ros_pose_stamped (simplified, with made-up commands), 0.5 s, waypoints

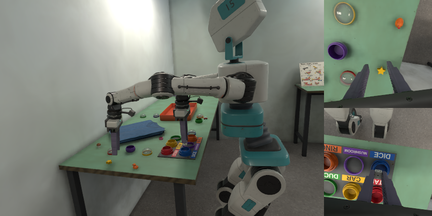R 309 144 79, 0 -1 -100, 3 100 -1, 19. L 629 267 64, 11 3 -99, -29 96 0, 47. Base. Camera 104 1090 485, 30 -92 -24, -95 -29 -9
right_pose: {position: {x: 0.3093, y: 0.1438, z: 0.0793}, orientation: {x: 0.017, y: 1.000, z: -0.006, w: 0.001}}
right_gripper: {position: 0.0192}
left_pose: {position: {x: 0.6295, y: 0.2674, z: 0.0643}, orientation: {x: -0.145, y: 0.988, z: 0.008, w: 0.054}}
left_gripper: {position: 0.0471}
base: {forward: 0.0000, left: 0.0000, turn_left: 0.000}

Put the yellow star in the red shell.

right_pose: {position: {x: 0.3093, y: 0.1500, z: 0.0693}, orientation: {x: 0.016, y: 1.000, z: 0.001, w: 0.001}}
right_gripper: {position: 0.0143}
left_pose: {position: {x: 0.6686, y: 0.2876, z: 0.0572}, orientation: {x: -0.155, y: 0.985, z: 0.011, w: 0.069}}
base: {forward: 0.0002, left: -0.0001, turn_left: 0.000}
